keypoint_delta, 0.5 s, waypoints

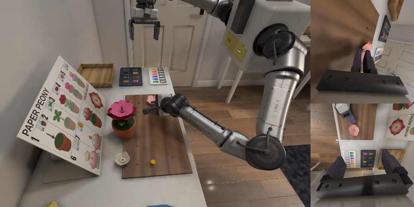R -35 285 722, -2 98 -20, -95 -8 -30, 94. L 23 571 611, -47 60 65, -10 -77 63, 9. Camera 1441, 3 68 73, 100 -4 0

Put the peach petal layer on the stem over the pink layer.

R500500500 L490512514499497502500504496
